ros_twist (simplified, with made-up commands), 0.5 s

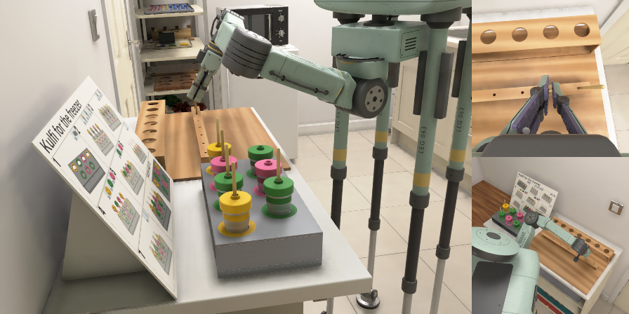R 433 -466 964, 40 -30 -87, -61 -79 -1, 6. Base. Camera 1230 656 1296, -60 -71 -37, -75 66 -4

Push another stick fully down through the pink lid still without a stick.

twist: {linear: {x: 0.000, y: 0.000, z: 0.055}, angular: {x: 0.00, y: 0.00, z: 0.01}}
gripper: {position: 0.000}
cmd_vel: {linear: {x: 0.000, y: 0.000}, angular: {z: 0.000}}
